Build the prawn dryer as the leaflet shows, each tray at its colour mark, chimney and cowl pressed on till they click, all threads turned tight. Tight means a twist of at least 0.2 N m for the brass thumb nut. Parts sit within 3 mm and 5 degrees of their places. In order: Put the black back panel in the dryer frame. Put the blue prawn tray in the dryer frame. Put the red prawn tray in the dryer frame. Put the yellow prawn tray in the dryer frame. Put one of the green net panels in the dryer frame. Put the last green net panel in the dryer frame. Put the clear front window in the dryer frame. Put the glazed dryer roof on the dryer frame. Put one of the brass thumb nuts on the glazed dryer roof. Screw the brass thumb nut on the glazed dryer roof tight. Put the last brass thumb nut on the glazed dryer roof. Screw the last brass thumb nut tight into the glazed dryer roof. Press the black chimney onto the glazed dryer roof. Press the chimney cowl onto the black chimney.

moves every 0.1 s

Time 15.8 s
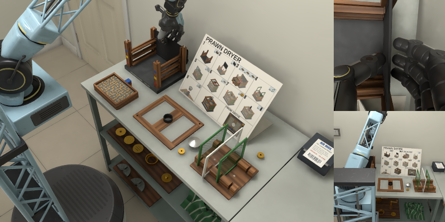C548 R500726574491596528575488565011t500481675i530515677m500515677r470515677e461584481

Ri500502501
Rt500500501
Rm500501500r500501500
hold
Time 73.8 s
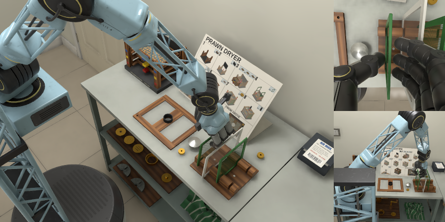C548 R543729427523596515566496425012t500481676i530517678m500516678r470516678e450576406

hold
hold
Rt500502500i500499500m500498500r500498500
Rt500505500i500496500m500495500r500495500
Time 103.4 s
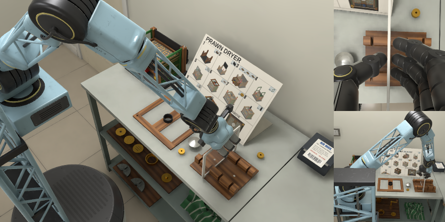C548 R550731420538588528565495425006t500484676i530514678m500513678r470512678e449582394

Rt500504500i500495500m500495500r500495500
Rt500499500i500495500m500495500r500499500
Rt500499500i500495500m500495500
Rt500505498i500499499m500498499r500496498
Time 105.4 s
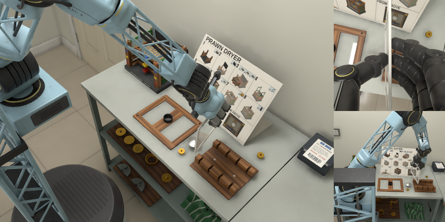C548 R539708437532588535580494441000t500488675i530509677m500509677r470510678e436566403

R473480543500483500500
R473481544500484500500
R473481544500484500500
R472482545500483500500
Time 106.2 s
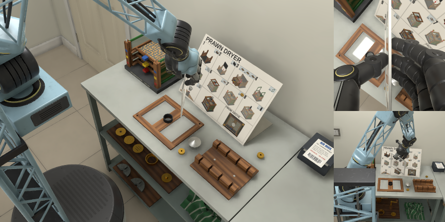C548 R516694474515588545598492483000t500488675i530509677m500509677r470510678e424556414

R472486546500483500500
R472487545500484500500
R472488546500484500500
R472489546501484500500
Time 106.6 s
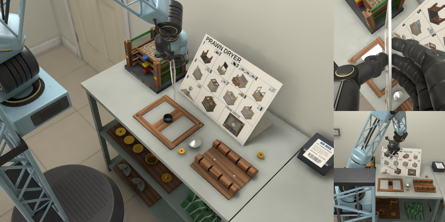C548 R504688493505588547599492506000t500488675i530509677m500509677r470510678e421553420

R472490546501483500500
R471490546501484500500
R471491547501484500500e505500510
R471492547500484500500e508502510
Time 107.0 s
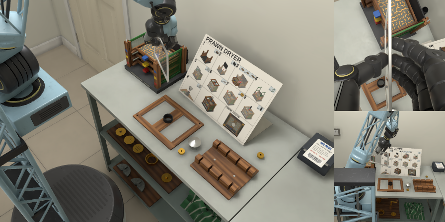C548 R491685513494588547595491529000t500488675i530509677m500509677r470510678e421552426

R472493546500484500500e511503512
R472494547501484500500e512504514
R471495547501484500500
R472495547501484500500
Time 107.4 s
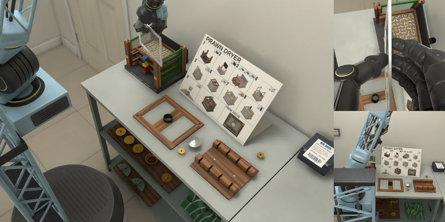C548 R479682532484588544586491550000t500488675i530509677m500509677r470510678e426553432

R473496545501484500500
R477502536501487500500t500524488m500486494r500485494
R484508526501491500500
R492508513
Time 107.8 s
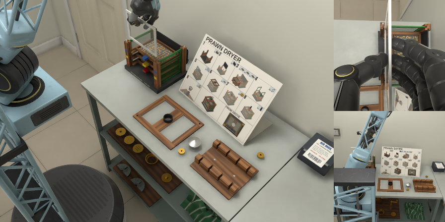C548 R470684546476588542577490564000t500488675i530509677m500509678r470509678e432556438

R498503504500499500500
R500500499
hold
hold
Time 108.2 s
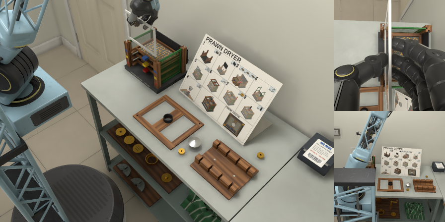C548 R470685546477588541577490564000t500488675i530509677m500509678r470509678e434557439

R500502500
R499504500
R499505500
R499505500
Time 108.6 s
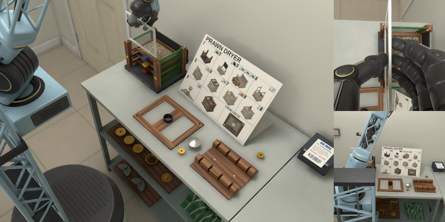C548 R470686546477588541577490564000t500488675i530509677m500509678r470509678e434557439

R499505500499500501500
R499506501
R499506501
R499505500
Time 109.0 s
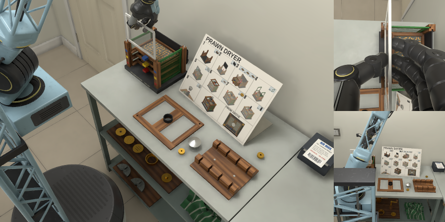C548 R469689547476588541577492564000t500488675i530509677m500509678r470509678e436558440

R499503500
hold
R500500500
hold
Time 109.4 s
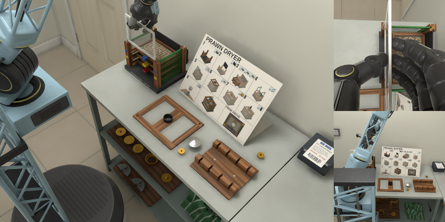C548 R469689547476588541577492564000t500488675i530509677m500509678r470509678e437558440

hold
R500501500
R500503500
R500505499
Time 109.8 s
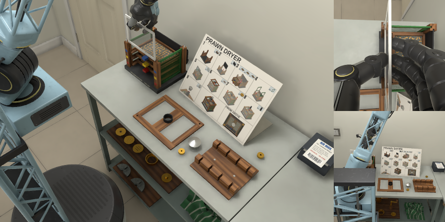C548 R469690547476588541577492564000t500488675i530509677m500509678r470509678e437559440

R500505499
R500505500
R500504500
R500503500
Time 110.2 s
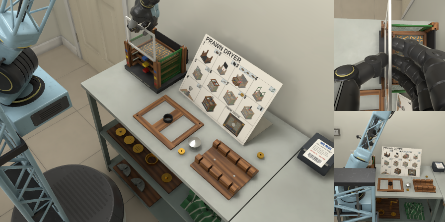C548 R469692546476588541577492564000t500488675i530509677m500509678r470509678e439560441

R500501500
hold
hold
R500509500
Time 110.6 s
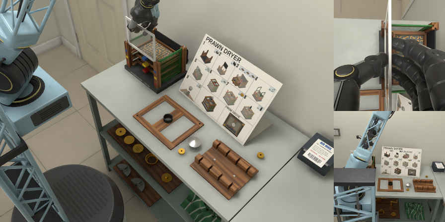C548 R469693547476588541577492564000t500488675i530509677m500509678r470509678e439560441

R500520500
R500530500
R500533500
R499535500t500523488m500485493r500485493e524518505
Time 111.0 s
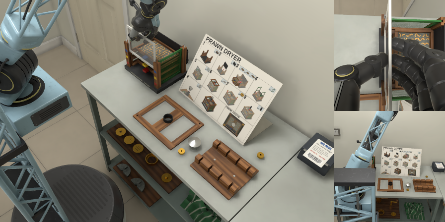C548 R469705547476588541577492564000t500488675i530509677m500509678r470509678e446565443

R500536500e524519506
R500536500e523519507
R500536500e522519508
R500532500e520518508
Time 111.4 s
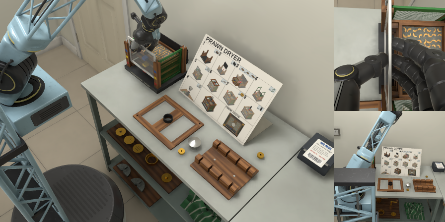C548 R469721547475588541577492564000t500488675i530509677m500509678r470509678e457573445

R500527500e516515507
R499519500e511511505
R499512500t500518491i500491496m500489495r500489495e506507504
R500506499t500506498i500497499m500496499r500496499e502503502
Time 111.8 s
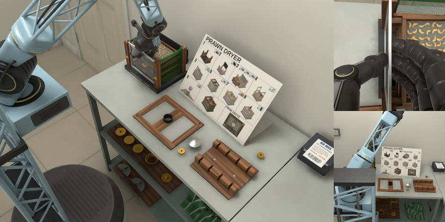C548 R469728546476588541577492564000t500487675i530509677m500509678r470509678e462578447

Rt500499500i500501500m500501500r500501500e501501501
R500501500
Ri500501500m500501500r500501500
Rt500499500m500501500r500501500
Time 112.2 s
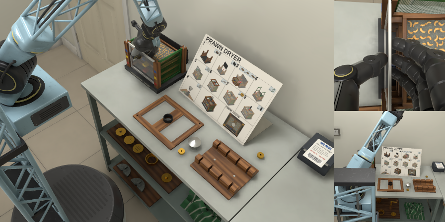C548 R469728546476588541577492564002t500485675i530511677m500511678r470510678e462579448

Rt500498500i500503500m500503500r500504501
Rt500496499i500504499m500505499r500506500
Ri500503500m500503500
Rm500502500r500505501
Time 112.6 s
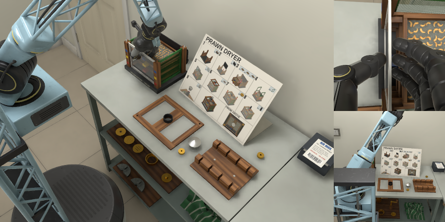C548 R469728546476588540577492564009t500482675i530514677m500515678r470515678e462579448

Rt500501500
hold
hold
R500486500
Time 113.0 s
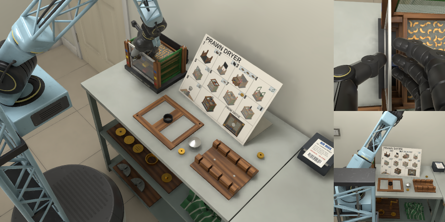C548 R469728546476588540577492564009t500483675i530514677m500515678r470516678e462579448

R500473500
R499466500i500501500m500501500
R499469500t500499501r500501500
R500481500t500498501i500502500m500502500
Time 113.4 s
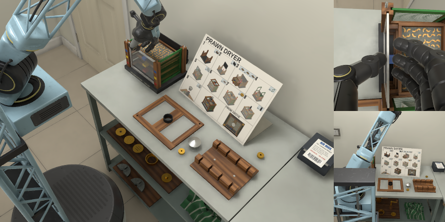C548 R469715546476588541577491564009t500483675i530515677m500516678r470517679e454571445

R500492500t500498501
hold
hold
Rt500498501i500502501r500501500
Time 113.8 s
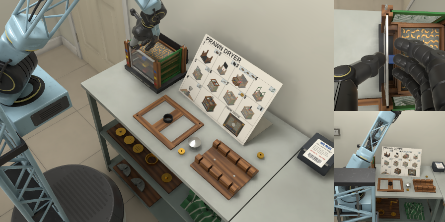C548 R469714546476588541577492564012t500482676i530516677m500517678r470517679e453570445

Rt500489504i500517505m500511504r500516504
Rt500467508i500553506m500534507r500552505
Rt500446505i500584493m500558504r500581494
Rt500439498i500587477m500561497r500587477
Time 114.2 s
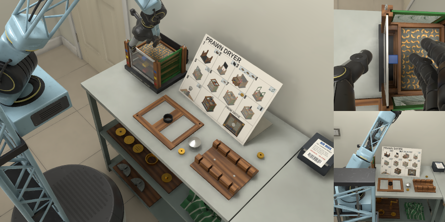C548 R469714546476588541577492564067t500456683i530563685m500547685r470562685e453570444

Rt500454494m500544493r500559475
Ri500528482r500530482
Rt500484495i500513490r500513490
hold
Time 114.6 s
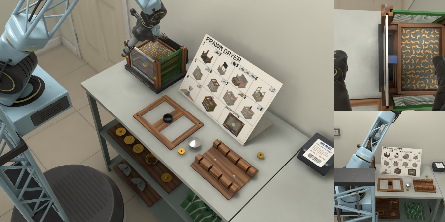C548 R469714546476588541577492564152t500410677i530623658m500590678r470622659e453570444

R501500498499501498500t500497498m500499500e498498499
R506497485497502491500t500505499m500495500e483486497
R511495471496503484500t500509500m500492500r500501499e463471501
R513494461495503480500t500510499m500490499
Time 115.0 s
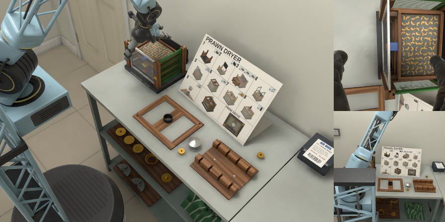C548 R473713539491592538577482562146t500414677i530625657m500583679r470624657e447565444

R516498456494503478500t500510499m500490499
R519502453493503478500t500509499m500490499
R519510452493503482500t500507500m500490500
R519518453493502486500t500506500m500489500
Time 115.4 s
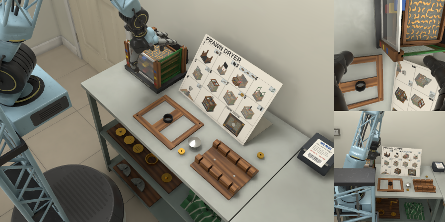C548 R481716520517594530572467561123t500424676i530625657m500571678r470625657e429554450

R520527454492502491500t500506500m500489500
R520533455492501496500t500507499m500488500
R520536456491501500500t500508499m500488500
R521537454490500503500t500508500m500488501
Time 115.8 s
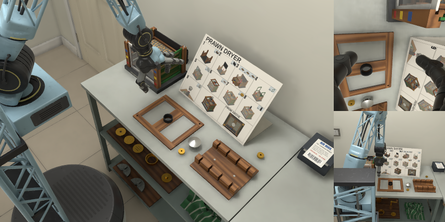C548 R488727503522595522571469563104t500431676i530625657m500558678r470625657e434557456

R521536455489500507500t500508500m500488500
R521536455488500510500t500509500m500488500
R522536455488500512500t500509500m500488500e542531491
R521535458489500513500t500510500m500495500e542534488
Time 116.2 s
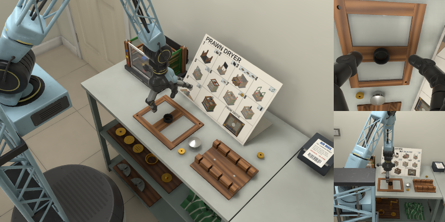C548 R498744482507600505574491567078t500441676i530625657m500543678r470625657e450568455

R515524470492500510500t500510500m500495500
R507511487t500510500
R500501499t500510500
Rt500510500
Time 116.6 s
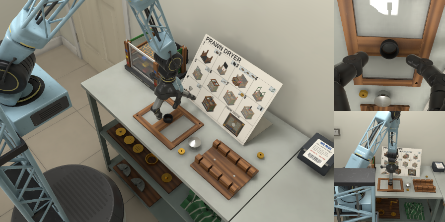C548 R501749477500600500574500567065t500452676i530625657m500540678r470625657e458575452

Rt500505500i500499501m500491499r500498502
Rt500501500i500499500m500499500r500501500
R500504500t500502500m500501500
R500513499t500503500i500501499
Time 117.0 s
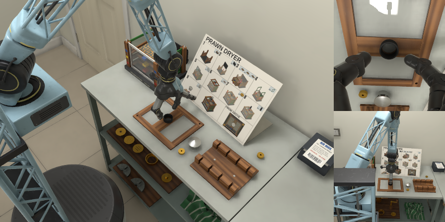C548 R501750477501600500574499567059t500456676i530621661m500538678r470625657e458575453

R501521499i500505496
R501521499t500502500i500505496
R500518500
R499513500
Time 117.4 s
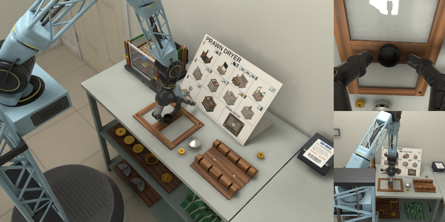C548 R501758477500600500574500568058t500458676i530624657m500539678r470624657e464581455

R499509500
R500504500
hold
hold
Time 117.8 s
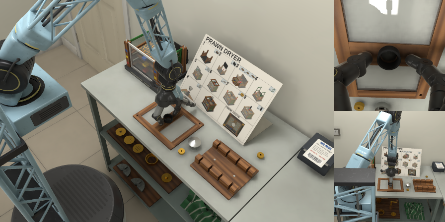C548 R501759477501600500574499567058t500458676i530624658m500539678r470624658e465582456

Rt500503500m500498500
Rt500506500m500494500
Rt500510500m500491500
Rt500512500m500489500
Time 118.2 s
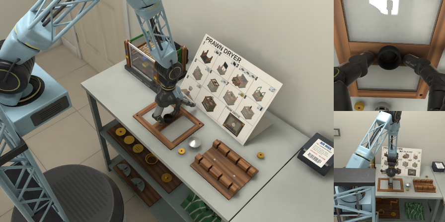C548 R501759476500600500574500567048t500462676i530623658m500533678r470624658e465582456

Rt500503499i500501499m500496499r500500499
Rt500514496i500498501m500481494r500498502
Rt500523492i500495504m500467487r500494505
Rt500527490i500492506m500461483r500493506
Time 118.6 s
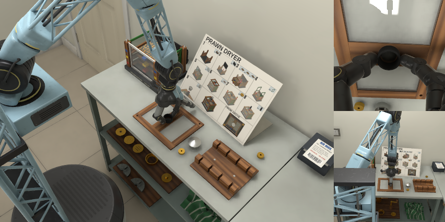C548 R501760476500600500574500567036t500468675i530617664m500527676r470619662e465582456

Ri500493505m500463484r500491507
Rt500526491i500495503m500462484r500492506
Ri500499501r500493505
Ri500501499r500495504
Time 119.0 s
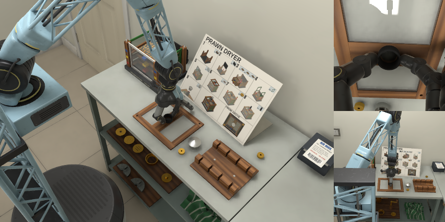C548 R501760476500600500574500567035t500469675i530606672m500527677r470610669e465582456

Rr500495503
R499496500
R499486500i500503498m500462483r500499500
R501473500
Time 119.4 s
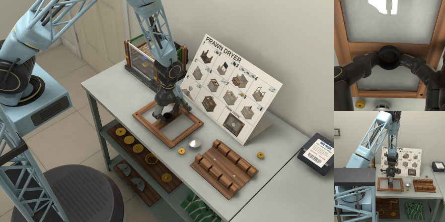C548 R501756477501600500574500567035t500469675i530603673m500527677r470601674e463581456

R504460501
R508453502
R514448504
R517446506
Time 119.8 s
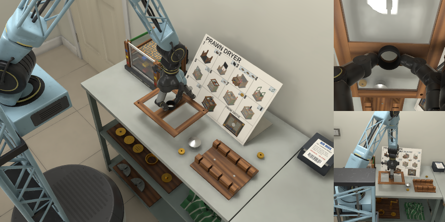C548 R505737478501600500574499567035t500469675i530605672m500527677r470601674e453570450

R517445509
R514447516499500500500
R509452526
R503459537e482488508
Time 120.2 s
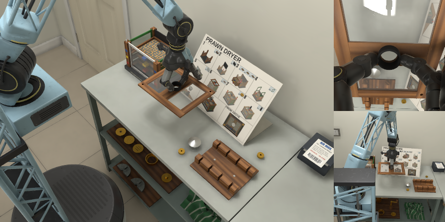C548 R509716486501600499574500567035t500469675i530605672m500527677r470601674e441561450

R496469545e487492512
R490478550
R486484554
R485487555
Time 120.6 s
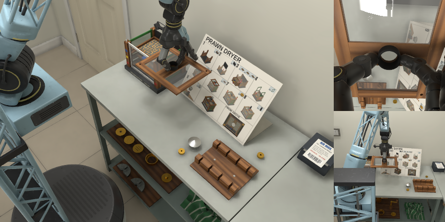C548 R505707507501600499574500567035t500469675i530605672m500527677r470601674e436558456

R484489554
R483491555
R482494555
R481496554
